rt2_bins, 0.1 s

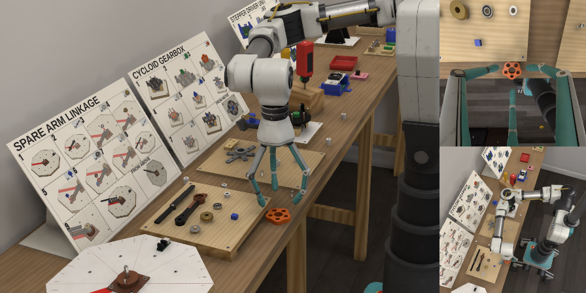R 281 245 51, 0 -1 -100, -47 -88 1, 71, tips 0 -42 199, 36 21 199, -37 21 199. Camera -207 1316 770, 46 -77 -44, -87 -48 -6

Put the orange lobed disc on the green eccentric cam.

0 128 128 127 128 128 128 151 128 128 128 128 128 128 128 128 128
